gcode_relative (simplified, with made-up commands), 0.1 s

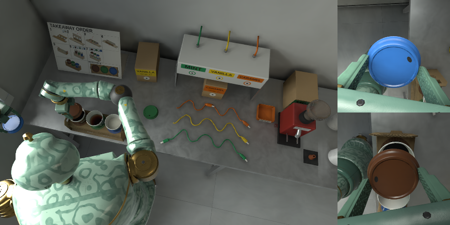R 452 75 212, 0 1 -100, 98 -18 0, 79. L 422 338 262, 0 1 -100, 76 -65 -1, 82. Base. Camera -87 -286 1277, 36 -10 -93, -23 -97 1

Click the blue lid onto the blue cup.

T1 G91 G1 X-0.4 Y0.0 Z-0.9 A0.0 B0.0 C0.0 S76.4
T2 G91 G1 X0.0 Y0.0 Z0.0 A0.0 B0.0 C0.0 S79.0
